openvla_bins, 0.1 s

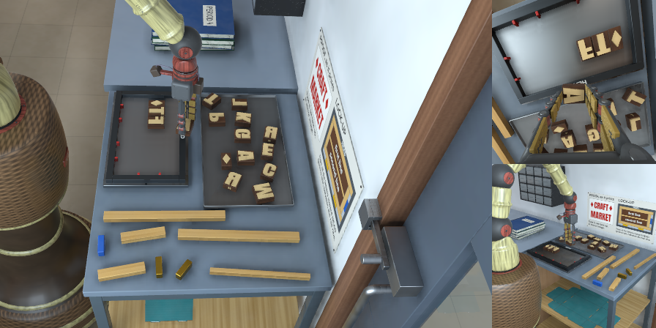R -175 -123 1526, -9 64 77, 19 -74 64, 49. Base. Camera 1197, 9 -63 -77

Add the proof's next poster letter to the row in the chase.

124 127 128 125 146 150 77 128 128 128
